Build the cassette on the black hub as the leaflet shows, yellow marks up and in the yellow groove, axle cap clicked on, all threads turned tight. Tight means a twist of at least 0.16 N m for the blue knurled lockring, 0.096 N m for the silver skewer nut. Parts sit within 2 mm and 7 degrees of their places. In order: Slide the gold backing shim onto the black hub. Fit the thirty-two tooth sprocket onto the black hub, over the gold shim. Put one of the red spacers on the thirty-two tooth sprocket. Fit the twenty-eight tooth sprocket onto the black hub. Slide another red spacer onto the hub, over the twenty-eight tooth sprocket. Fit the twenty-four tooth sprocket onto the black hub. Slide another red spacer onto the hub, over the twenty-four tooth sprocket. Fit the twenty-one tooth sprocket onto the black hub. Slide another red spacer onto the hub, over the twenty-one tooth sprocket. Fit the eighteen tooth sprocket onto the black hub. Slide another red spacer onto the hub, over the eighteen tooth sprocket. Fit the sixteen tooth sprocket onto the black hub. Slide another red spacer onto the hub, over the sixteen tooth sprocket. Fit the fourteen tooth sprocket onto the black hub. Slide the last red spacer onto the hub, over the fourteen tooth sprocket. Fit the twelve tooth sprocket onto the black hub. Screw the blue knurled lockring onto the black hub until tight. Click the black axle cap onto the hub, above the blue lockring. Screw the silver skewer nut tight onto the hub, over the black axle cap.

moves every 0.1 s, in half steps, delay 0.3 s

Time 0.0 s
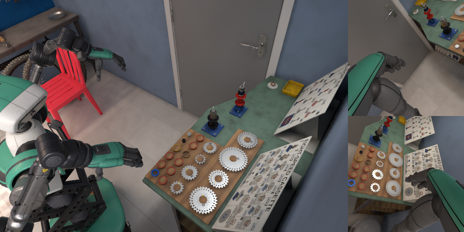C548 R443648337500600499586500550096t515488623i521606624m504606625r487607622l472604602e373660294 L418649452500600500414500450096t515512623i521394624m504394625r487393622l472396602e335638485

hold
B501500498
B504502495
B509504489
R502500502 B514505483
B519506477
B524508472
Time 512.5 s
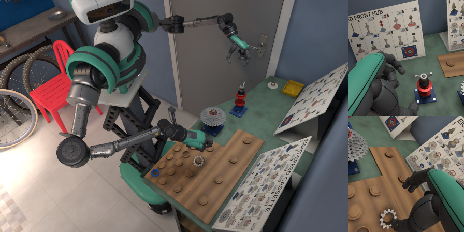C548 R504716397508599513600493496064t515508624i523586626m507586626r490540566l479539560e399659359 L562683494480591462412500547040t515491617i515415618m506457575r491460566l479461560e488666576

R496536497512534498500
R498538500513534496500
R498540500513534496500
R498538500513534496500e488546533
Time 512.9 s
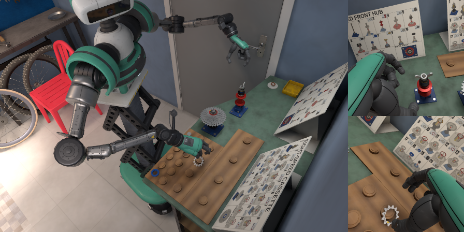C548 R503722395514597519595492471064t515508624i523586626m507586626r490540566l479539560e395662361 L562683494480591462412500547040t515491617i515415618m506457575r491460566l479461560e488666576

R496538499511534498500
R498536500511532498500
R498528500509524497500
R500520502506516499500
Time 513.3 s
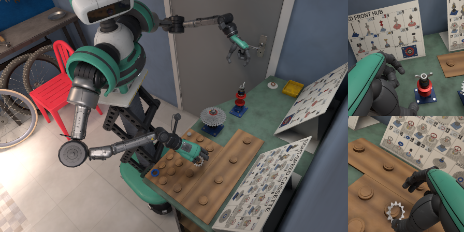C548 R503730394522594524585493448064t515508624i523586626m507586626r490540566l479539560e392672368 L562683494480591462412500547040t515491617i515415618m506457575r491460566l479461560e488666576

R500510500502510500500
R500504500
hold
hold
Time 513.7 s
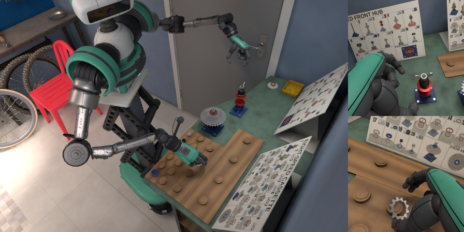C548 R503736394528592526574496433064t515508624i523586626m507586626r490540566l479539560e390679374 L562683494480591462412500547040t515491617i515415618m506457575r491460566l479461560e488666576

R502514502
R502526502502498498500
R502528500
R502524498
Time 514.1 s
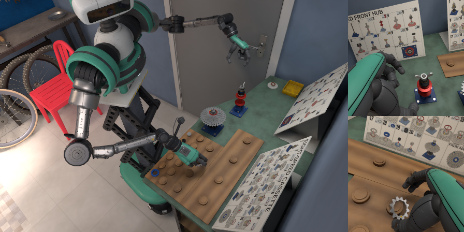C548 R503736394529592525573496432064t515508624i523586626m507586626r490540566l479539560e390680375 L562683494480591462412500547040t515491617i515415618m506457575r491460566l479461560e488666576

R502518500
R500514502
hold
hold
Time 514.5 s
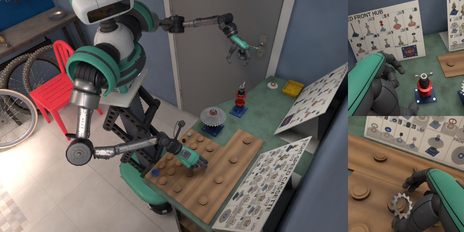C548 R504741394529592526574496432064t515508624i523586626m507586626r490540566l479539560e390682377 L562683494480591462412500547040t515491617i515415618m506457575r491460566l479461560e488666576

R500500498
hold
Rt500503500m500497500
Rt500506500i500494500m500495500
Ri500490500m500495500
